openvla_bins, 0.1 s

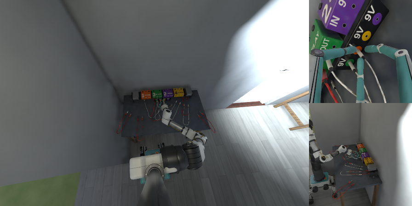R 99 -12 1287, -9 -42 90, 7 90 43, 23, tips 0 -17 199, 15 8 199, -16 9 200. Base. Camera 1188, 0 -47 -88

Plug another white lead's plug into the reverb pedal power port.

146 129 126 126 132 137 33 128 128 128 128 128 128 128 128 128 128 128 128
